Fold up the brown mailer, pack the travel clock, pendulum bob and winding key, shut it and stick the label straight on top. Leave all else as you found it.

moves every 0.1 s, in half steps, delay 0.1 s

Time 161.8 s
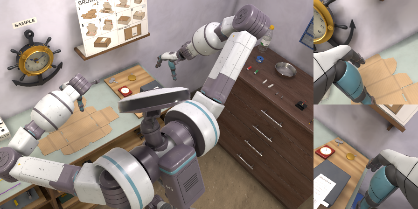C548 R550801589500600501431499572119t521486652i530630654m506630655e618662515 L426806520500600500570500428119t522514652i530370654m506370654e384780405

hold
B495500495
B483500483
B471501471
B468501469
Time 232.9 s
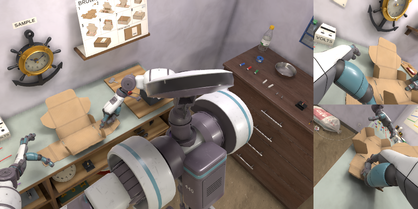C548 R475840520496600496421494439000t545595617i540636650m507550580e605765533 L400827454570547554562498422119t523543632i530341631m506341632e412759306

L498502502t499500498
Ri497496501 Lt499500498
R500522500 L499510516500506500500
R500520500 L500522536500514500500e504548538
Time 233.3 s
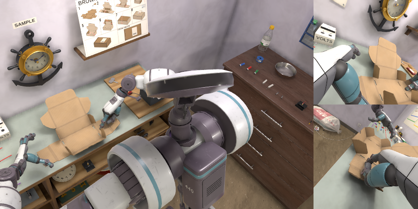C548 R475840520496600496421494439000t545595617i540636650m507550580e605765533 L400827454570547554562498421119t522544630i530340631m506340631e412759306

Ri497495502 L498534560502522500500
R498522502 L501544574502526500500
L509540581502526500500
L521536574502520500500
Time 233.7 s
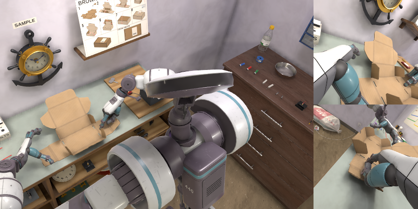C548 R475840520496600496421494439000t545595617i540636649m507550580e605765533 L401833466578546542548499412119t521544630i530340631m506340631e412772319

L538526561500512500500
L551516545e500512530
R500520500 L551508521500498502500
L544504497
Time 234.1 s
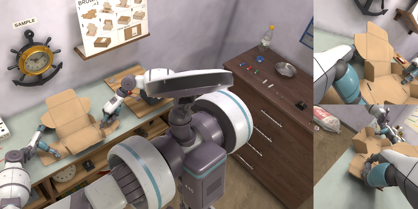C548 R475840520496600496421494439000t545595617i541637649m507550580e605765533 L411838478581546536541500409119t521544630i530340631m506340631e412779333

L539506479500496500500
Ri496494502 L534500472500496500500
L534500470500494500500
L536500472500490500500i501500500
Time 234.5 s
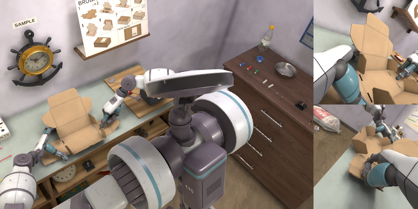C548 R475840520496600496421494439000t545595617i540636649m507550580e605765533 L419838473580547538543500410119t521544630i530340631m506340631e414778327

R500520500 L539500479500484498500e505480454
L541500485500480498500e505480456
L529500492500486500500e506488472
L514502497i501502501
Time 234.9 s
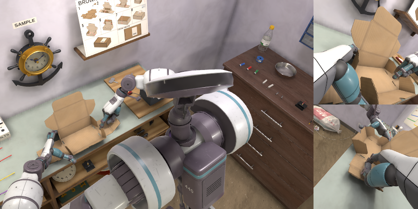C548 R475840520496600496421494439000t545595617i540636649m507550580e605765533 L427837469574547548554500416119t521544630i530338629m506340631e415774317

Li501503502
hold
Ri496494503 Lm500500501
L498500502498500498500t500496503i500502501m500504504
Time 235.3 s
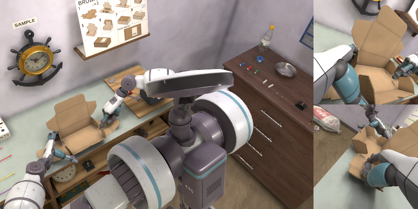C548 R475840520496600496421494439000t545595617i540636649m507550580e605765533 L428837468573547549555500417119t521544630i530339629m506340631e415774315

L494498502t500493507i500501501m500508507
L492498503500498500500t500490510m500510509
Ri497495502 L492500505500496500500t500489509m500511510
L494500506500494500500t501489507m500511509
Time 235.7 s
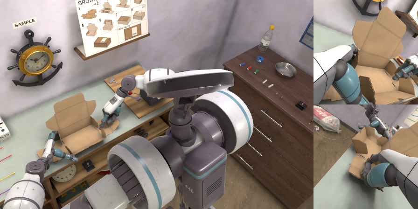C548 R475840520496600496421494439000t545595617i540636650m507550580e605765533 L427836469573547550557500418119t521537638i530340630m506348639e415773315

L496502506500494500500t501492505m500511508
L498504504500494500500t501500501i500502502m500500499
L498504504500494500500t500501498i500505503m501501497
L498504506t500497500i500507505m501502498
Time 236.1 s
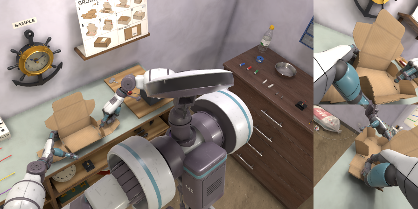C548 R475840520496600496421494439000t545595617i540636650m507550580e605765533 L426836469571546553560500420119t521530643i530341631m505354645e415773315

Ri497495501 L496502506498498500500t500493502i500507504m500503500
Lt500493504m500503501
L498502506m500503501
L498504506
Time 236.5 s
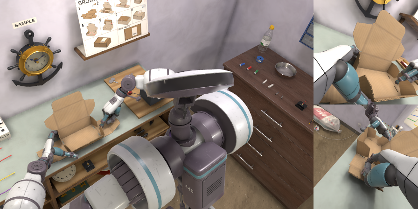C548 R475840520496600496421494440000t545595617i540636649m507550580e605765533 L425836470570547554561499421119t521526644i530347634m506356644e414772315

Ri497494502 L498504506500500500500t500498501i500502502m500503501
L496504506t500497502i500504503m500502502
Ri497493503 L496502506t500496502i500505504m500502502
L496502506t500495502i500505504m500503502
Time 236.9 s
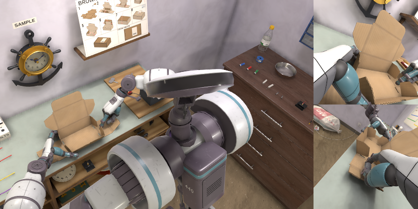C548 R475840520496600496421494440000t545595617i540637649m507550580e604765533 L425836471570547554561499421119t521523646i529349636m506359646e414772316

Ri497493503 L498502506t500494501i500504503m500503502
L497504508t500494501i500504503m500503502
Lt500495501i500505503m500503502
L497502508i501505503
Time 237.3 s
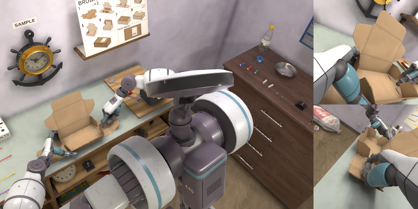C548 R475840520496600496420494440000t545595617i540636649m507550580e604765533 L424836472570547554562499421119t521517647i529352639m506363648e414773316

L497502508t501496501i501504503m500503501
Lt501496502i501504503m500502502
L500502506t500496502i500503502m500502502
Lt500496502i500503502m500502501
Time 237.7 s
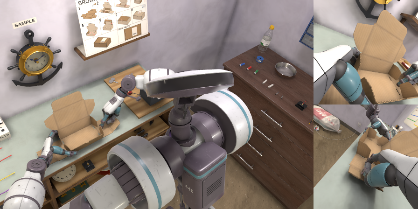C548 R475840520496600496421494440000t545595617i540636649m507550580e605765533 L424836472570547554562499421119t521515648i530355642m506366650e414773317

Lt500494502i500504502m500503501
Ri498493503 Lt501494502i500504503
Lm500502502
Lt501495501m500502501
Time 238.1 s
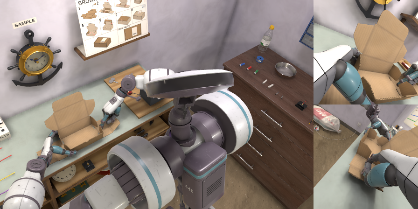C548 R475840520496600496420494440000t545595617i540636650m507550580e605765533 L424836472570547554561499421119t521512650i529358644m506369651e414773317

R500516500 Lt501495501i500504502m500503501
R500504500509502491500 Li500504502m500503501
R500492502 Lt501495501
R500480502 Lt501496502m500503502
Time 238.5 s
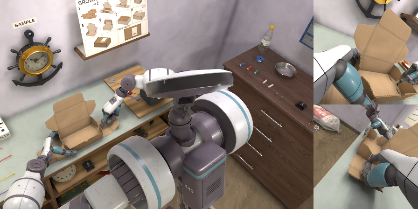C548 R475839520497600497420496440000t545595617i539634651m507550580e604764533 L424836473570547554561499421119t521509650i529360645m506370653e414773317

R500460502 Lt500496502
R500436500i500502499 Lt500493503i500503503m500506502
R504430500496500506500i502505498e517472511 Lt500493502
R510444497483498521500i502506498 Li500503502
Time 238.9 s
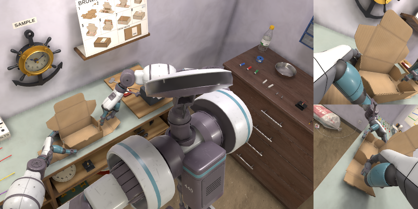C548 R475829520499600499420499440000t545595617i538631652m507550580e605760535 L424836473570547554561499421119t521507652i529361647m506372654e414773318

R516464495472498532500 Lt500493501i500504502m500506501
R518480493465498540500
R517490491465498540500 Lt499492503i500508505m500513501
R511496491470498536500 Lt499493503i501508505m500511500
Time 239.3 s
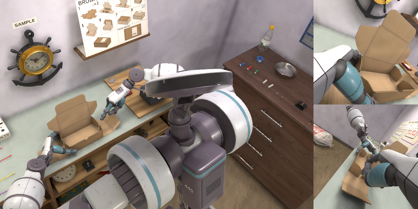C548 R477821518476595480425469442000t545595617i540636650m507550580e616763532 L424836473570547554561499421116t522506652i529364649m506373655e413773317

R504498494478498527500 Lt499492503
R502500496 Lt499490503
Lt500491502i500502501m499508500
Lt500492502i500502501m499507500
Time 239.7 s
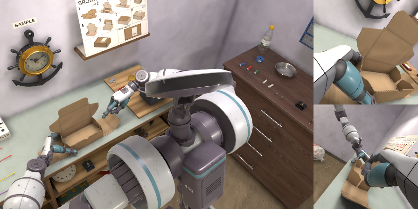C548 R478819516462587469432451446000t545595617i540636650m507550580e621771526 L424836473570547554561500421119t521511653i530368652m506374655e414773317

Lt500494502i500501501
Lt500495502m500506500
Lt500496501
R500500498 Lt500497501i500503501m500505500
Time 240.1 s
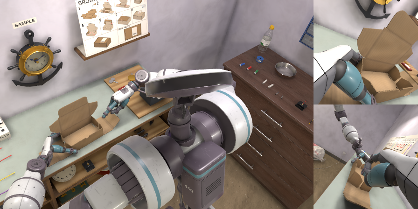C548 R478820517462587469432451446000t545595617i540636650m507550580e621771526 L424836473570546554561500421119t522511653i530366652m506375655e414773317

R502498496
Lt500496501m500504500
hold
hold
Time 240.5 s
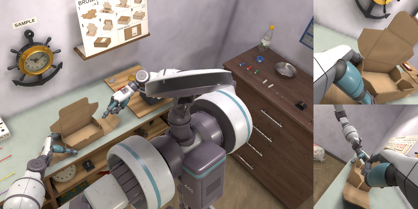C548 R478819516462587469432451446000t545595617i540636650m507550580e622771526 L424836473570547554561500421119t521514651i530367653m506377654e414773317

Rt499498503i499500500
Rt498482518i494499501m501500502
Rt491443537i489496502m501501506
Rt483411534i488494503m501501507
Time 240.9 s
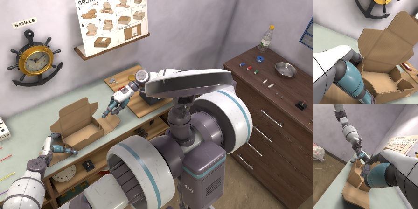C548 R478819516462587469432451446000t544586628i536636651m508550581e622771526 L424836473570547554561500421119t521515651i530368653m506377654e414773317

Rt484419518i488495502m501503509
Rt485442499m500503508
Rt491471494m500503505
Ri498500500
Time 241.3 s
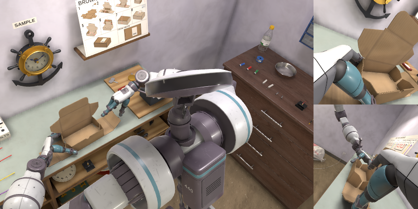C548 R478819516462587469432451446076t525495654i523629653m508553592e622771526 L424836473570547554561500421119t521515651i530368653m506377654e414773317

hold
R492516499502498498500t499505501i499496501e488498503
R480540501506496494500t500504501i500496501e468506506 Lt500494502
R464552494509494493500t500504501i500496501e452514505
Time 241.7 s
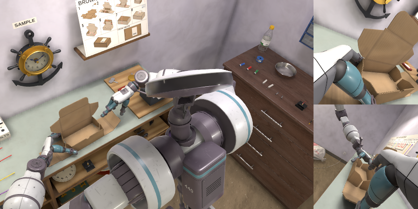C548 R477822516463588469432452445081t521489653i521627654m508554593e621771526 L424836473570547554561500421119t521515651i530368653m506377654e414773317

R453550481509496491500t500502500i500497501e444516504
R452534473507496492500e448510505 Lm499502500
R460516471504498496500
R470506474
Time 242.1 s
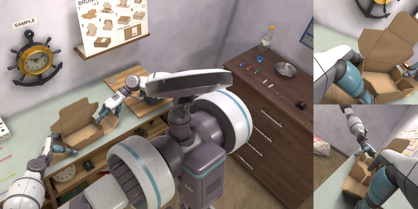C548 R468831512469591473431459440077t521491653i521623655m508554593e610774527 L424836473570547554561500421119t522515651i530368653m506378654e414773317

R475502476t500502501
R477502480
R477498480498500504500t500503501
R483490485495500508500t500504501
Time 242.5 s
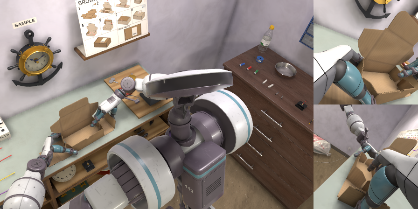C548 R463831508470591473431460440078t521490653i521623655m508554593e605775528 L424836473570547554561500421119t521515651i530368653m506378654e414773317

R491478491491500509500
R492464493489500513500t500509502
R491456491485500517500t501511503e511512491
R487456487483500519500t501513503e507520484
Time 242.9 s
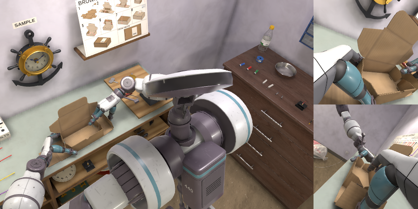C548 R461825506463588469434452442083t521485651i521623655m508554593e605777526 L423836473570547554561500421119t521516650i530367652m506378654e414773317

R483458485481500521500t501515503e502534476
R479466481478500523500t500517504e496542470
R473480476480500523500t500518504
R468494470483500521500t501520504
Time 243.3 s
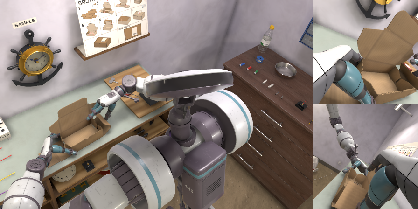C548 R458815504453578459441438449082t521486651i521623655m508554593e606781523 L423836472570547554561499421119t520516650i529368653m505378654e414773317

R464508466483500517500t501521504
R468520470485498515500t501518503
R479514485t501505501
Rt501505501
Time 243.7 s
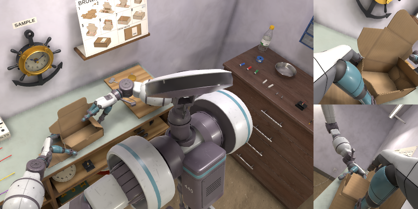C548 R452815499448572454446431453069t521499654i521623655m508554593e602787519 L423836472570547554561499421119t521516650i530368653m506378654e414773317

Rt501505501
Rt501505501
R506500502498500500500t501499500i500497500
R525496520502500496500t500497500i500494500
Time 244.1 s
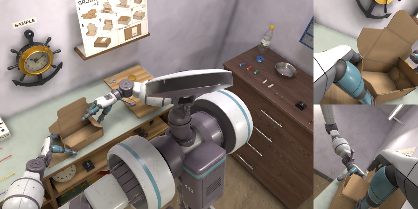C548 R452814499447571454447429453071t521497654i521623655m508554593e601788518 L423836472570547554561499421119t520516650i529368653m505378654e414773317

R549488543509500491500t500497499i500492499e540458529
R570482563515500483500t500497499i500491499e555432542
R581480573520500477500t500497499i500490500e559420544
R583486576522500473500i500490500e558418540
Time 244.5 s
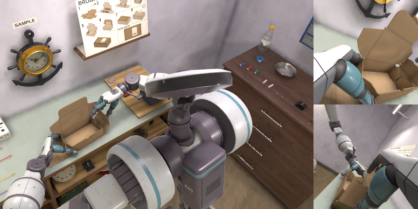C548 R464812509454579460440439448069t521494653i522612654m508554593e609780524 L424836473570547554561499421119t521516651i530368653m505378654e413773318

R581496573524500472500i500489500e550422533
R578508569526500472500i500489500e540430527
R557528552520498477500i500489500
R525552522t500502500i500498500
